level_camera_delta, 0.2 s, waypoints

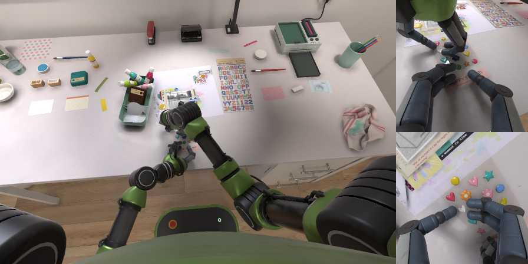R -94 791 403, 4 99 14, 93 2 -36, 15, tips 0 -17 129, 12 15 131, -12 15 130. L -57 770 313, 21 57 80, 97 0 -26, 20, tips 0 19 145, 12 -18 146, -12 -18 147. Camera 1533, 0 90 44, 100 0 0

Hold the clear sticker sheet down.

R500503500500500500495t500505500i500495500m500496500 L500506500499500499502t500500500i500500500m500496502
